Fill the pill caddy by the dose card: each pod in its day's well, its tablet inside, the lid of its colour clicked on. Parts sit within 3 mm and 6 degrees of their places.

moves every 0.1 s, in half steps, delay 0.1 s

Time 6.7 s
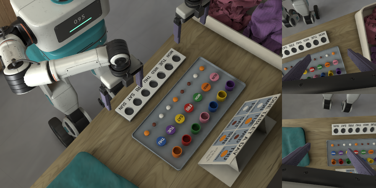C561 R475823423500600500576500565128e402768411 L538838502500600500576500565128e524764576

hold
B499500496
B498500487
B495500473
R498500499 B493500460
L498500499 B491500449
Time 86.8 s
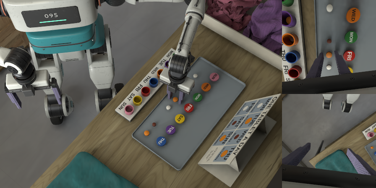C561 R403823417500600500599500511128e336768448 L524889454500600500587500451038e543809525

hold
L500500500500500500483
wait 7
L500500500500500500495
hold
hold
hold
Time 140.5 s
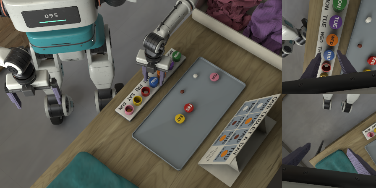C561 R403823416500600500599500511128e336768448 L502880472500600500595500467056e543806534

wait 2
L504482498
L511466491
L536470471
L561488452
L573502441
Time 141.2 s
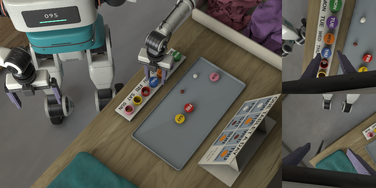C561 R403823417500600500599500511128e336768448 L507875467500600500595500467056e543806533

L573512441
L573518441
L573520441
L571522444
L566522448e500506464
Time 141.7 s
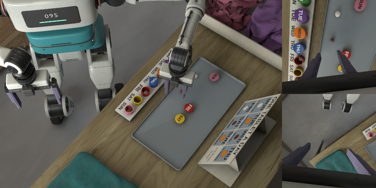C561 R403823416500600500599500511128e336768448 L529879450499600501595501467056e543809524

L551518460e498502467
L534512470
L517508485
hold
hold
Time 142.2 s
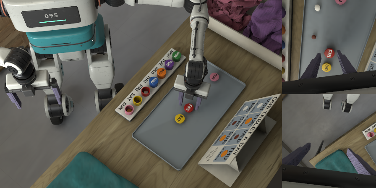C561 R403823416500600500599500511128e335768448 L537882443499600500595501467056e542810518

hold
L501512498
L501524498
L500524500
L500516500
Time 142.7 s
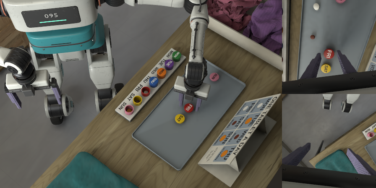C561 R403823416500600500599500511128e336768448 L537886443500600500595500467056e542811518

L500510500
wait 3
L500498500500500500460
L500500500500500500460
L500500500500500500460
hold
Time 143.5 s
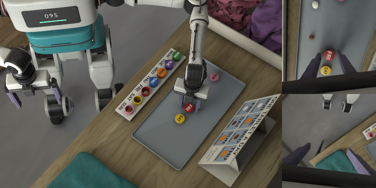C561 R403823417500600500599500511128e336768448 L537887443500600500595500467056e542811518

hold
L500500500500500500461
hold
hold
L496488502
L491466503
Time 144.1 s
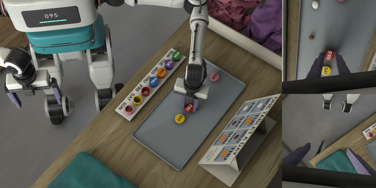C561 R403823416500600500599500511128e336768448 L537886444500600500595500467037e542811518

L471454512
L439456526
L416464535
L407472539
L404480539502502501500
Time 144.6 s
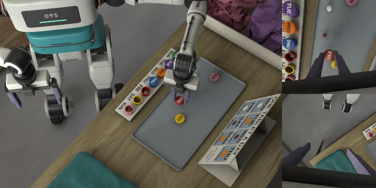C561 R403823417500600500599500511128e336768448 L523876449501600499595499467037e543809522

L402486538
L405492537
L413500536
L431504528
L453506519
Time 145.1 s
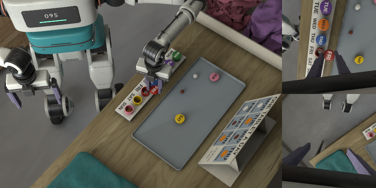C561 R403823417500600500599500511128e336768448 L498874459501600499594499467037e543809519

L474508509
L491512503
L497510501
L500506500
hold
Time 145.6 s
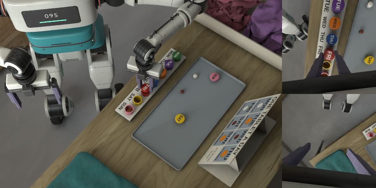C561 R403823417500600500599500511128e336768448 L493876461500600500594500467037e542810518

hold
hold
L500506500
L498512499
L498518499
L500520500
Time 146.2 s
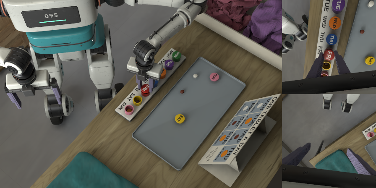C561 R403823417500600500599500511128e336768448 L493878461500600500594500467037e542811518

L500522500
L500522500
L500522500
hold
L502520501
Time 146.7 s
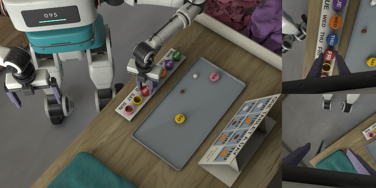C561 R402823417500600500599500511128e336768448 L493881461500600499594499467037e542811518

hold
L502516501
L502502501
L500486500
L500482500
hold
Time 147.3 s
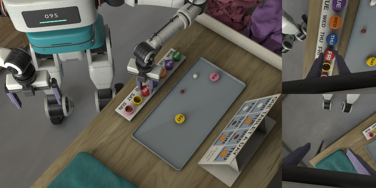C561 R403823416500600500599500510128e336768448 L493878461500600500594500467037e542811518

hold
hold
L500508500e502494501
L500516500
L500512500
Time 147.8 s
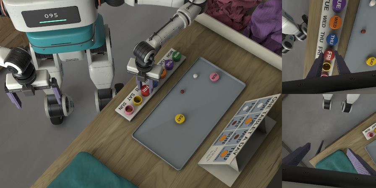C561 R403823417500600500599500511128e336768448 L493880461500600500594500467037e542810518

hold
L500500500
hold
L500500500500500500519
hold
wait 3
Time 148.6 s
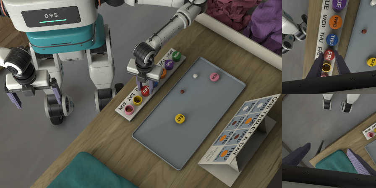C561 R403823416500600500599500511128e336768448 L493880461500600500594500467056e542810518

hold
hold
hold
L505482496
L512466489
L536470468
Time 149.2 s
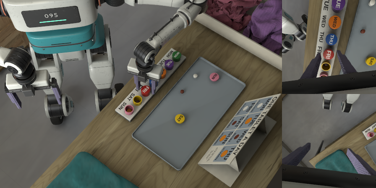C561 R403823417500600500599500511128e336768448 L495877460500600500594500467056e542809518

L558488450
L569502440
L571512437
L571516437
L570520439
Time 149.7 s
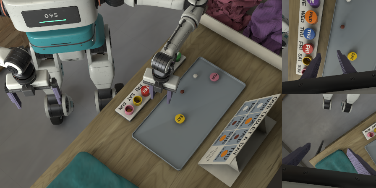C561 R403823417500600500599500511128e335768448 L512877445499600500594501467056e542811514

L569522440
L564524444
L549518456
L532512471e495500482
L517506485e498494492
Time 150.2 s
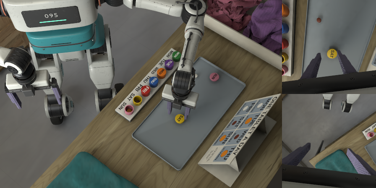C561 R403823416500600500599500511128e335768448 L527882432499600500594501466056e540813506

hold
hold
hold
L500514500
L501524498
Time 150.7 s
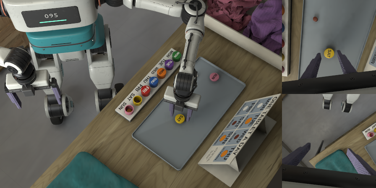C561 R403823417500600500599500511128e336768448 L528884431500600500594500467056e540812506

L501524498
L500516500
hold
L500502500
hold
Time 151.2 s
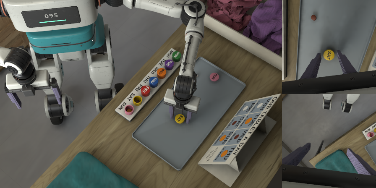C561 R403823416500600500599500511128e336768448 L528887431500600500594500467056e540813505

hold
L500500500500500500460
L499500502500500500460
L500500500500500500460
hold
L500500500500500500460
L500500500500500500490
L499498502500500500490
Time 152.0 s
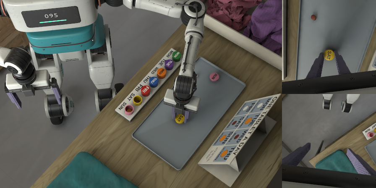C561 R403823417500600500599500511128e336768448 L528887431500600500594500467037e540813505

L489482505500500500490
L477462509
L452456521
L427460533
L413466540
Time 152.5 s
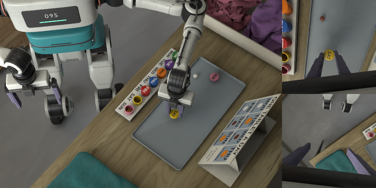C561 R403823416500600500599500511128e336768448 L518879436501600499594499467037e540811508

L410472541
L407480541
L407488541
L414496539
L426500532e495500479
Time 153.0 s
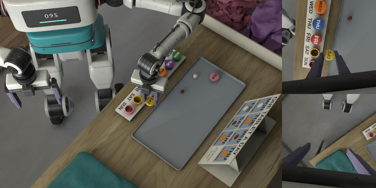C561 R403823417500600500599500511128e336768448 L493874447501600499594499467037e540811506

L446504524e495496482
L466506515e496498488
L483510508e497502493
L494512501e500508500
L500510500e498504499
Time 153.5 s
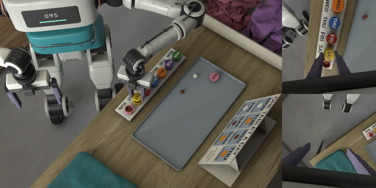C561 R403823417500600500599500511128e336768448 L485876450500600500594500467037e539812503

hold
hold
hold
L499506502
L499512502
L502516501
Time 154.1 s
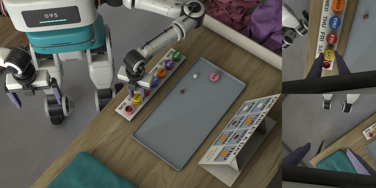C561 R403823416500600500599500511128e336768448 L485877450500600500594500467037e539812503

L500518500
L500522500
L500524500
L500524500
hold
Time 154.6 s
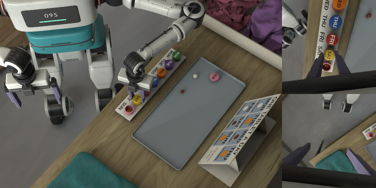C561 R403822417500600500599500511128e336768448 L485880450500600499594499467037e539813503

hold
L502500501
L502484501
L500482500
hold
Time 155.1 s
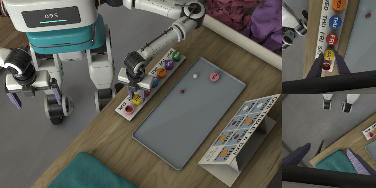C561 R403823416500600500599500510128e336768448 L485878450500600500594500467037e539813503

hold
hold
L500508500
L500516500
L500512500
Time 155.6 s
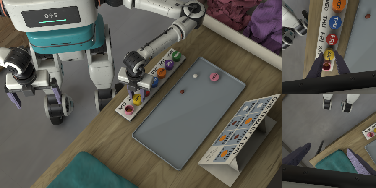C561 R403823417500600500599500511128e336768448 L485880451500600500594500467037e539813503

hold
hold
L500500500500498500519
hold
L500500500500500500500
hold
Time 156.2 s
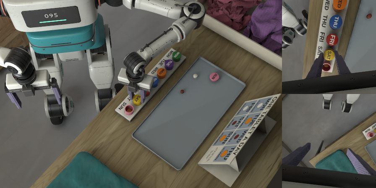C561 R403823416500600500599500511128e336768448 L485880450500600500595500467040e539813503

hold
hold
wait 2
L509480504
L523464508
L553470518
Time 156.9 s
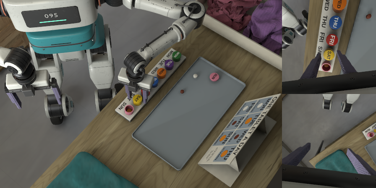C561 R403823416500600500599500511128e336768448 L486877451500600500594500467056e540812505

L582488529
L596500536
L600506538
L599506535
L599506535
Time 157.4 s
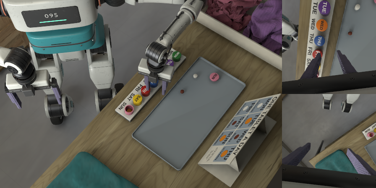C561 R403823417500600500599500511128e335768448 L509875460500600500594500467056e543807529

L599508535
L599510535
L596512536
L596512536e492492540
L599514535e492496533
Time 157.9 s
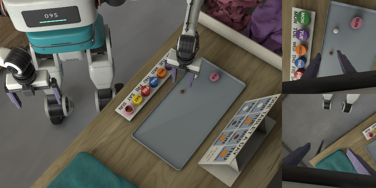C561 R403823417500600500599500511128e335768448 L536878469500600500594500467056e541803545

L599514535e493496529
L595516535e495498518
L587514532
L570510525
L549508516
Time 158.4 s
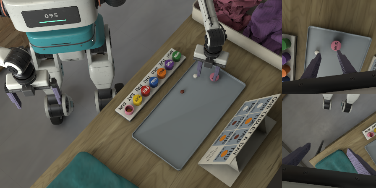C561 R403823416500600500599500511128e335768448 L561882478499600500594500467056e540802549

L525504510
hold
hold
hold
L501512498
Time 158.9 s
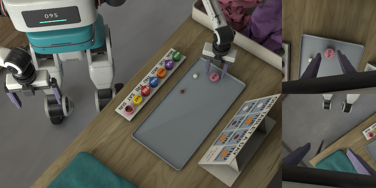C561 R403823416500600500599500511128e336768448 L566882480500600500594500467056e540802550

L501522498
L501524498
L501516498
L500508500
hold
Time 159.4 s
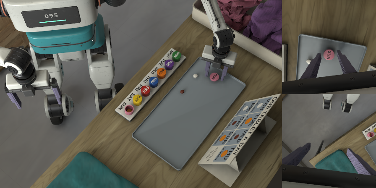C561 R403823416500600500599500511128e336768448 L566887480500600500594500467056e540802548

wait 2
L500500500500500500460
L500500500500500500460
L500500500500500500460
hold
L500500500500500500460
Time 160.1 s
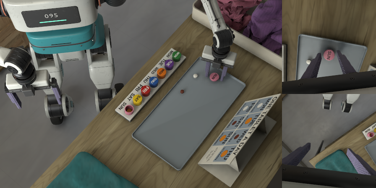C561 R403823416500600500599500511128e336768448 L566887480500600500594500467038e540802548

L500500500500500500490
L493490496500500500490
L482472491500500500490
L457464481
L427470468
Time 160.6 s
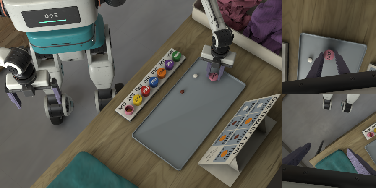C561 R403823417500600500599500511128e336768448 L562882478500600500594499467037e540802549

L410478459
L404482457
L402482456
L402480456
L402482456
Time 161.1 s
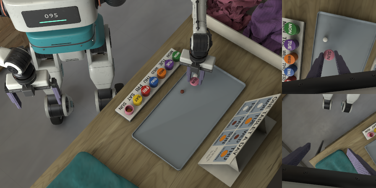C561 R403823417500600500599500511128e336768448 L539877467501600500594499467037e542804541

L401486458
L401490458
L402492456
L403496454e497516414
L402498456e491512410
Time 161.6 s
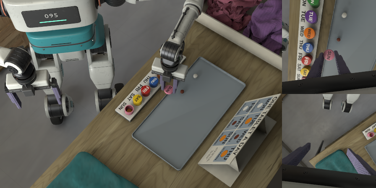C561 R403823417500600500599500511128e336768448 L509874454501600500594499467037e543809521

L402500456e485510408
L402500456
L405500458
L415500462
L434502470
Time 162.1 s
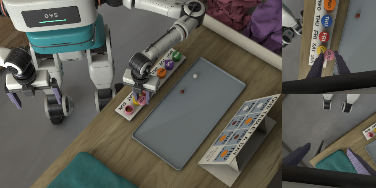C561 R403823416500600500599500511128e336768448 L483874443501600500594499467037e536812495

L454504479
L473508489
L489512495
L498512499
hold
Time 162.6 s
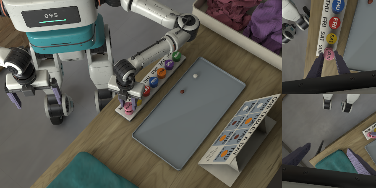C561 R403823417500600500599500511128e336768448 L476876440500600500594500467037e533814489

hold
hold
L499506502
L499512502
L499518502
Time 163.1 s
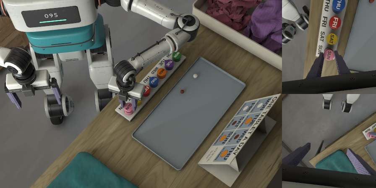C561 R403823417500600500599500511128e336768448 L477877440500600500594500467037e533815490

L500520500
L500522500
L500524500
L500524500
hold
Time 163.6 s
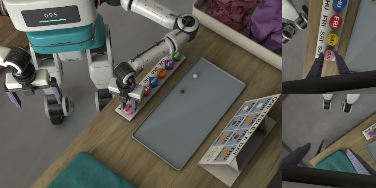C561 R403823417500600500599500511128e335768448 L476880440500600499594499467037e533816490

hold
hold
L502502501
L502486501
L500482500
hold
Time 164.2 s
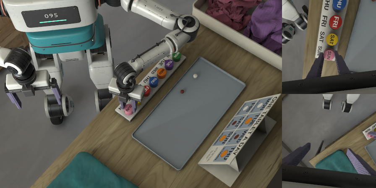C561 R403823416500600500599500510128e336768448 L477878440500600500594500467037e533815490

hold
hold
L500508500
L500516500
L500514500
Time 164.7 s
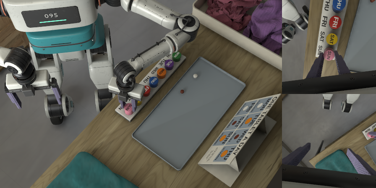C561 R403823417500600500599500511128e336768448 L476879440500600500594500467037e533816490

L500504500
hold
hold
L500500500502500501514
hold
L500500500500500500500
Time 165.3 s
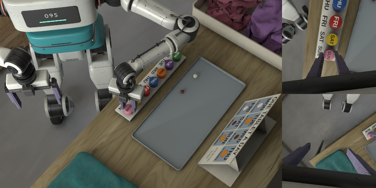C561 R403823416500600500599500511128e336768448 L476880440500600500594500467040e533816490

hold
hold
hold
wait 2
L500480500
L499458502
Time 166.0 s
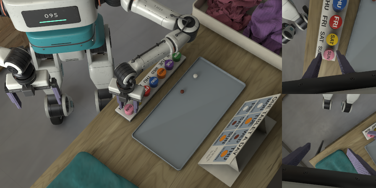C561 R403823416500600500599500511128e336768448 L476877440500600500594500467051e533815490

L491436506e498470492
L483424515
L470422523
L460426531
L458432534
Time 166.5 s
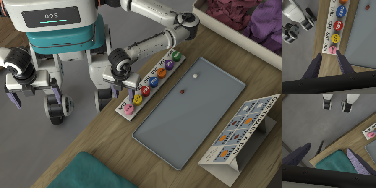C561 R403823416500600500599500511128e336769448 L470859445500600500594500467051e531808486

L459440533e484464477
L466454525e488456485
L478468519
L489484509
hold
